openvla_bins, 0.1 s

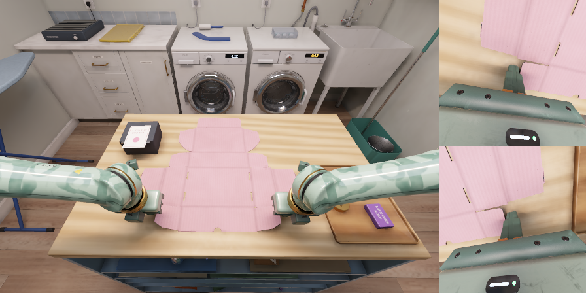R 188 188 544, 0 51 86, 100 1 -1, 0. L -198 184 546, 1 51 86, 100 0 -1, 0. Base. Head 0 47. Camera 554, 0 -68 -73

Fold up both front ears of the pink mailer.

124 125 125 128 128 128 0 133 125 125 128 128 128 0 128 128 128 128 128
